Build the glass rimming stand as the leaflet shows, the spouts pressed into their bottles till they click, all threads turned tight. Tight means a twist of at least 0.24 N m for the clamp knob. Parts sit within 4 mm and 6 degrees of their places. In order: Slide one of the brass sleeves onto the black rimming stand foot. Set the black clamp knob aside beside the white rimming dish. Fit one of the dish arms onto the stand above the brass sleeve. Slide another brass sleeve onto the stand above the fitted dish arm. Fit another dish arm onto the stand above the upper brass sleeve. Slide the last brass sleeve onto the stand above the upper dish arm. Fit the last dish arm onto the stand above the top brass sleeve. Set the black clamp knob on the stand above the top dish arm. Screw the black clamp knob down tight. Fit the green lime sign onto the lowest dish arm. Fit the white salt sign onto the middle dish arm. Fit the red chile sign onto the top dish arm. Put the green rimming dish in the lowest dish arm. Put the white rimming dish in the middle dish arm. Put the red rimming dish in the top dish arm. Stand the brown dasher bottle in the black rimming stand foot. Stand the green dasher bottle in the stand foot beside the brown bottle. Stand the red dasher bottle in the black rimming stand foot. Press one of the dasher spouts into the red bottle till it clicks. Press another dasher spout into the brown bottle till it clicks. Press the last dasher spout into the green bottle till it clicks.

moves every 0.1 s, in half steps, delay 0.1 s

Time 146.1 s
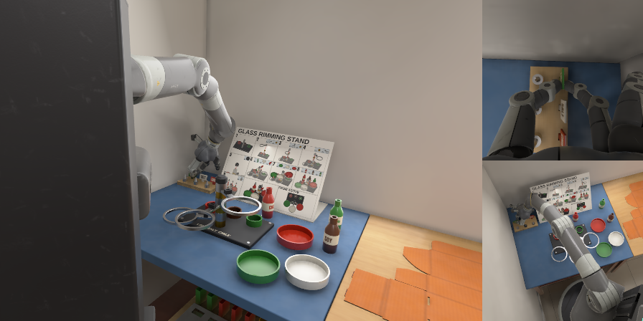C516 R453608569457585531554497584001t500487676i530619662m500511679r470625657e463500465

Rt500504497i500499501m500492495r500493506
Rt500507497i500496503m500491496r500493506
Ri500496503m500492497r500492506
R499494497t500506498i500496503r500492506
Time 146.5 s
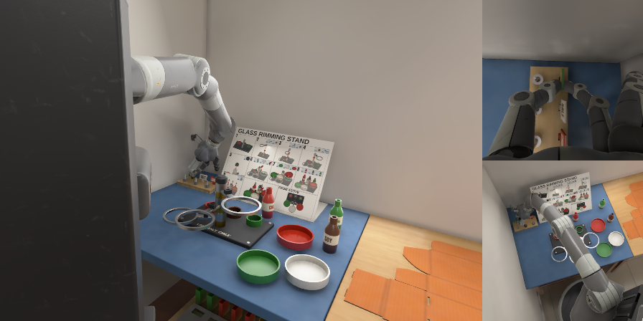C516 R453608569457585531554497584000t500487676i530615665m500510678r470618663e463500465

R499488497i500495504r500492506
R499480497i500495503r500492505
R500474500i500498502r500494504
R500464500
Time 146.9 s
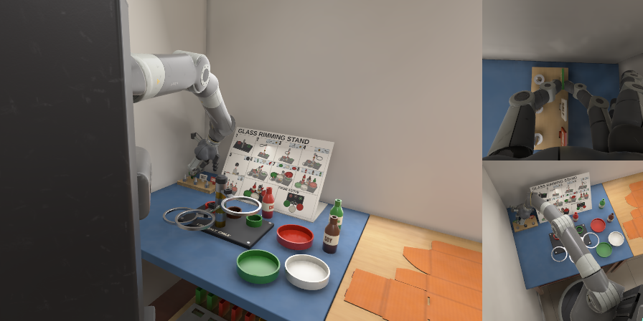C516 R453605569457585531554497584000t500487676i530609669m500510678r470608670e463496464

R502452497i500497502r500495502
R507432483500496500500i500497502r500497501
R515420467502490501500i500498501r500497501
R523426446502484504500i500499500r500497502
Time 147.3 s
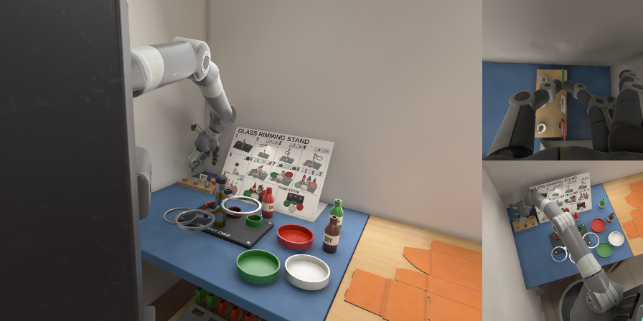C516 R454592566457585530552496585000t500487676i530608670m500510678r470603672e465482461

R531444428502480504500
R538460416504476505500i500497502
R539470411503474506500i500495503
R538474409503474506500
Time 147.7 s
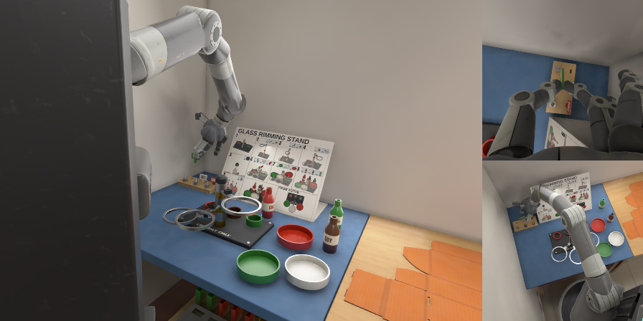C516 R461581550450583527538493592000t500487676i530606671m500510678r470600674e475468451

R538474409503474506500i500498501
R541472408502474508500
R541472408500474507500i500499500
R540474410500474507500
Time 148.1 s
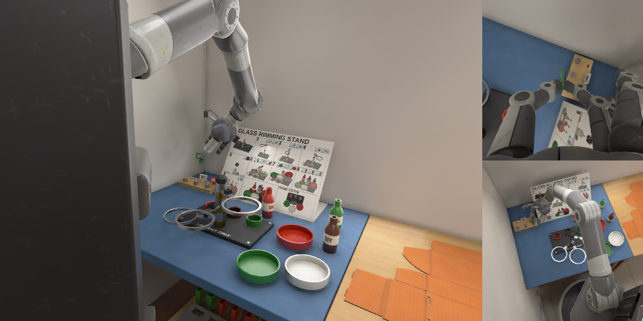C516 R470575530442579519521491597000t500487676i530602673m500510678r470600674e484460440

R539474411500472507500
R540474410500472507500i500499501
R540474410502474508500
R540474410499474509500
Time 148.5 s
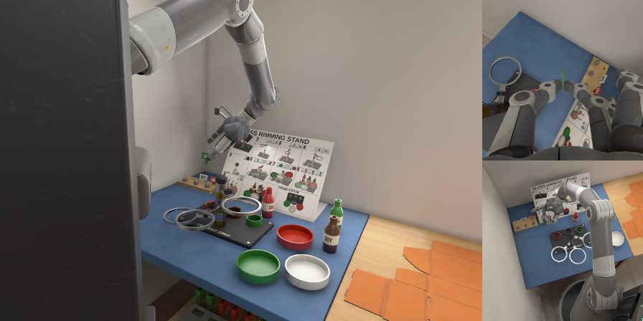C516 R478568510436577509501490599000t500487676i530601673m500510678r470600674e491455430

R539474411499474509500
R539474411499474509500
R537474410498474508500
R539474411498474508500
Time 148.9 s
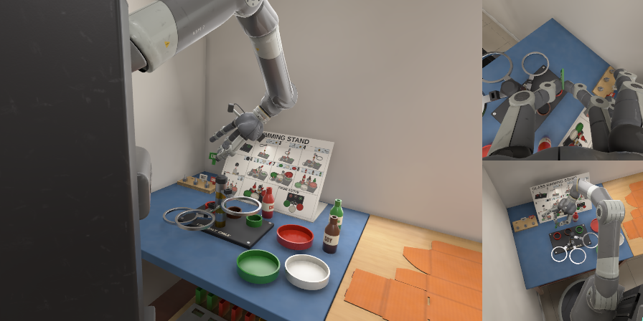C516 R487562490431573497483488598000t500487676i530600674m500510678r470600674e495452422

R539474411498474508500
R540480410498474508500
R538492413498474508500
R530524429496480507500
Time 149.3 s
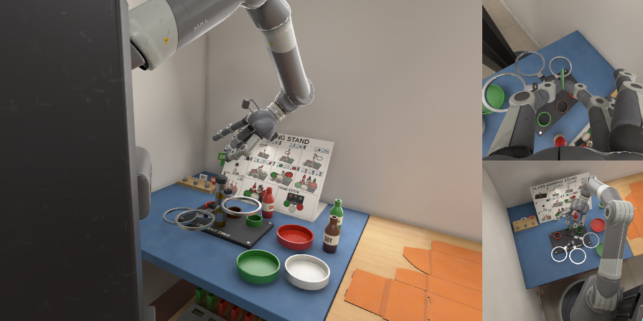C516 R496557470430569484466486593000t500487676i530600674m500510678r470600674e499451415

R521554452497486505500
R510556476e526536504
R502540492e519528504
R499520497498498499500
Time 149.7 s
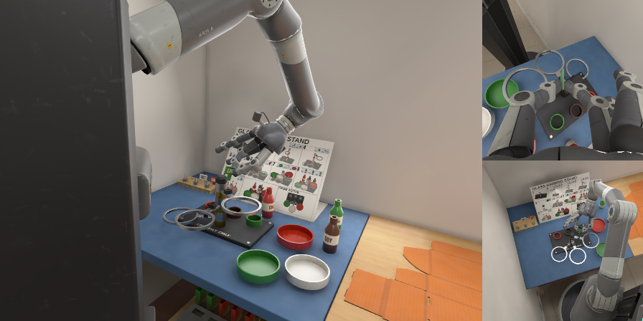C516 R500567461429567478459486590000t500487676i530600674m500510678r470600674e504458415

hold
hold
hold
hold
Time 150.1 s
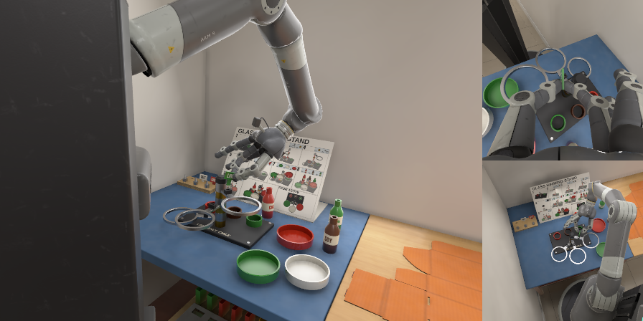C516 R500569461429567477458487590000t500487676i530600674m500510678r470600674e504458416

R500500500
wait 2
R499504497502500501500
R498508496503500502500
R499510497503502502500
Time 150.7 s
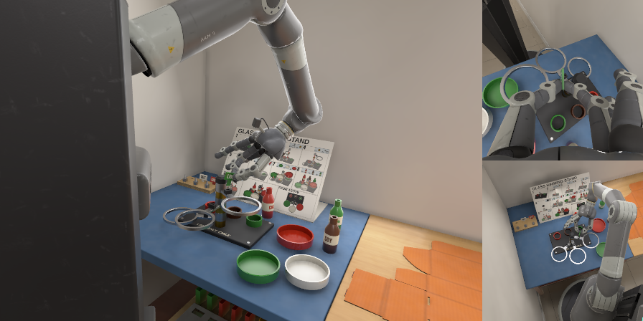C516 R499570460429567478458485590000t500487676i530600674m500510678r470600674e505459415

R501510498
R501510498
R500508500
R502504501
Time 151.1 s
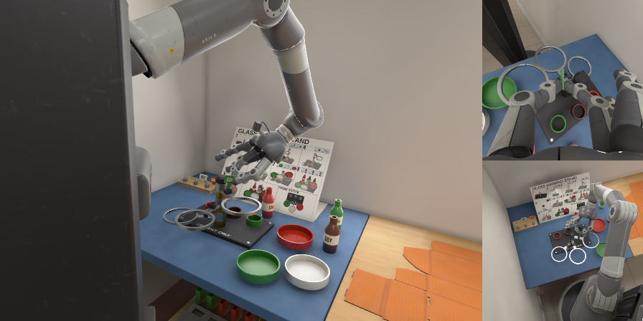C516 R500572460428567479459485590000t500487676i530600674m500510678r470600674e506460415

R505502503
R503504502
hold
R497504498501500498500
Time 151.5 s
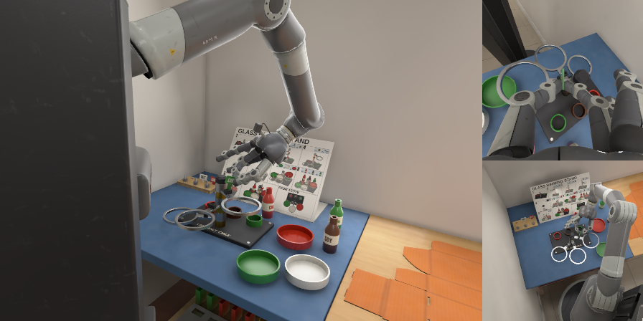C516 R500572461428566479459485590000t500487676i530600674m500510678r470600674e506461415

R495504497503500495500
R493502496506500490500
R490498497509500485500
R490498497511502481500
